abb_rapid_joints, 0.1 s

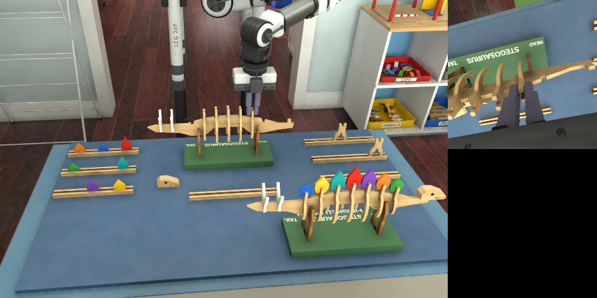R joints -73 101 93 127 82 81 127, 617 64 176, 0 0 -100, -1 100 0, 9. Torso joints 661. Base. Camera 1569 -99 739, -81 7 -59, 8 100 1
MoveAbsJ [-73.3,101.2,92.6,127.2,82.3,81.2,126.5], vmax, fine, tool0;
g_MoveTo 9.0;
Set_torso [660.5];
Set_base [0.0,0.0,0.0];

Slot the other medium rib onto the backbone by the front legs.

g_MoveTo 20.3;
